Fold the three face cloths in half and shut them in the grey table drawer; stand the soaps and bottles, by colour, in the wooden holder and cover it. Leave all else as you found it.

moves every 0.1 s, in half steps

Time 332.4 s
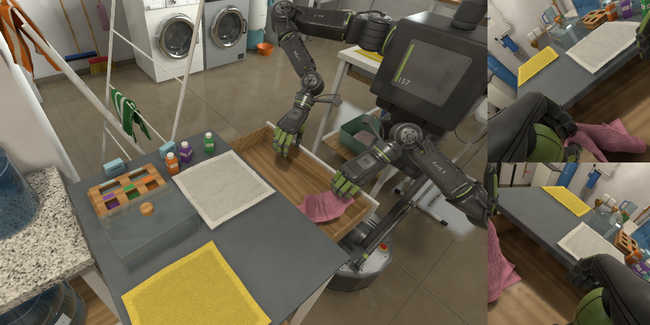C544 R550647423502599484434490426067t515506624i521588625m504587625r488588622l473589609e542572516 L581647383485599506587510548013t516470625i521441626m504442625r488441622l472439609e669632351

Lt499495500i500508499m500505500r500505500l500505500
Lt499494500i500508499m500505500r500505500l500505500
Lt500494500i500507499m500505500r500505500l500505500
Lt500492499i499508498m500506500r500505500l500505500
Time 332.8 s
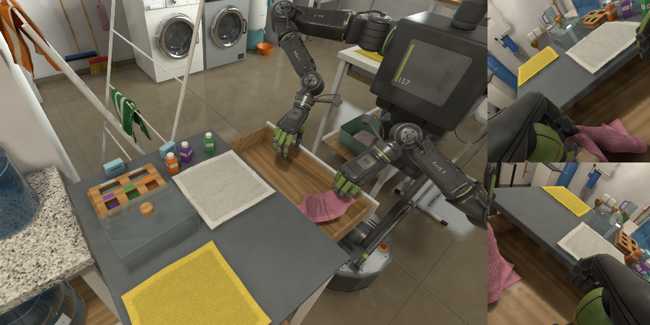C544 R550647423502599484434490426067t515506624i521588625m504587625r488588622l473589609e542572516 L581647383485599506587510548004t515466625i522447627m504448626r487447622l472445609e669632351

Lt500491499m500506500r500505500l500505500
Lt501486496i499509497m501503498r500504500l500505500
Lt503471489i498518493m501507496
Lt505459479i497525488m501511493
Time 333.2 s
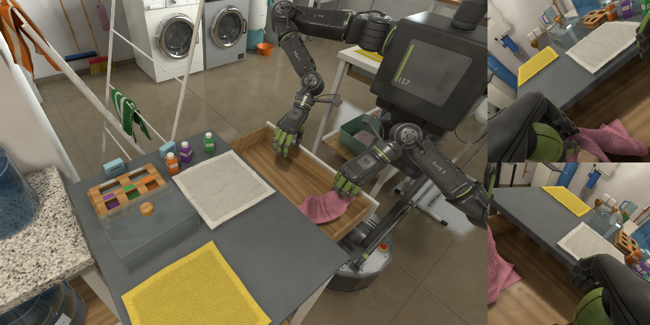C544 R550647423502599484434490426067t515506624i521588625m504587625r488588622l473589609e542572516 L581647383485599506587510548001t514464626i521447626m504451626r487452622l472451609e669632351

Lt506458478i497527487
hold
hold
Li496525488
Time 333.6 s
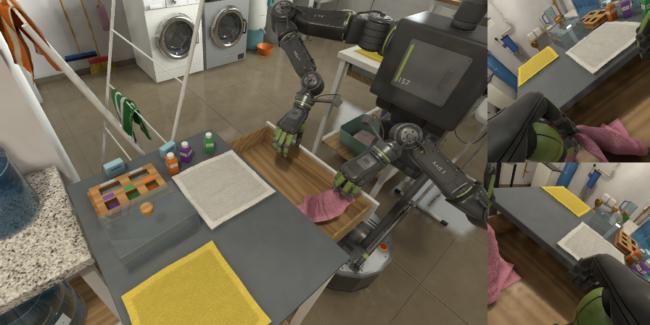C544 R550647423502599484434490426067t515506624i521588625m504587625r488588622l473589609e542572516 L581647383485599506587510548000t516464625i523448626m508450627r487453622l472451609e669632351

hold
hold
hold
hold
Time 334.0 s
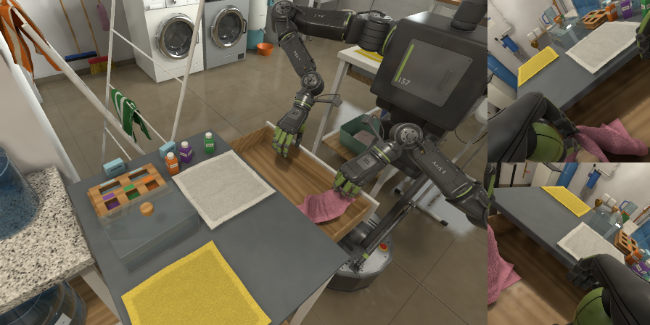C544 R550647423502599484434490426067t515506624i521588625m504587625r488588622l473589609e542572516 L581647383485599506587510548000t516464625i522448626m508450627r487453622l472451609e669632351

hold
hold
hold
hold
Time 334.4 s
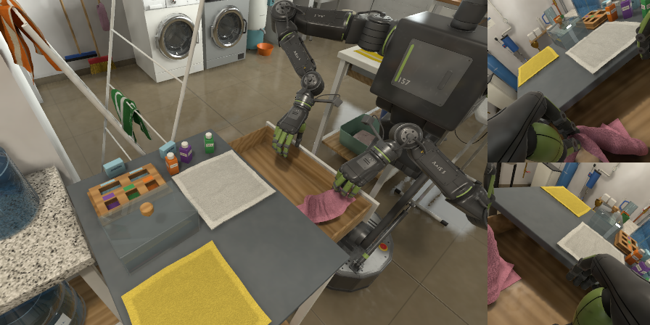C544 R550647423502599484434490426067t515506624i521588625m504587625r488588622l473589609e542572516 L581647383485599506587510548000t516464625i522448626m508450627r487453622l472451609e669632351

hold
hold
hold
hold
hold
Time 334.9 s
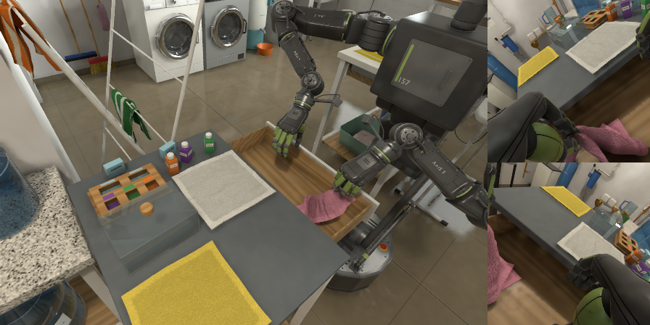C544 R550647423502599484434490426067t515506624i521588625m504587625r488588622l473589609e542572516 L581647383485599506587510548000t516464625i522448626m508450627r487453622l472451609e669632351

R501492494496500496500t500509500i500491500m500493500r500493500l500492500 L503488499
R499484488488500492500t500514500i500487500m500488500r500488500l500488500 L504474497
R499478484482502487500i500487500m500488500r500488500l500488500 L504460497
R501474480475502483500t500503500i500498500m500499500r500494500l500496500 L502452496499500502500
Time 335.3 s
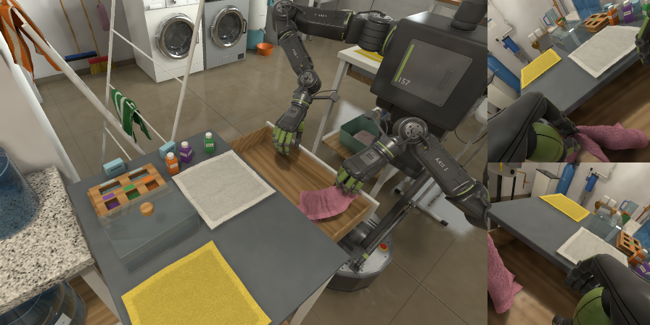C544 R550644420510596475433487427042t515518624i521575625m504576625r488577622l473577609e543572518 L582642383485599506587511548000t516464625i522448626m508450627r487453622l472451609e667631350

R500472478473500482500t501513498i500493499m500498499r500495500l500497500 L502450496
R498474477474500480500t500502500i500497500m500496500 L502448496501500503500e474480485
R498474477474500480500t500502500m500495500 L503448495e474478485
R500476478473502482500i500502501m500499501 L502446492499500502500
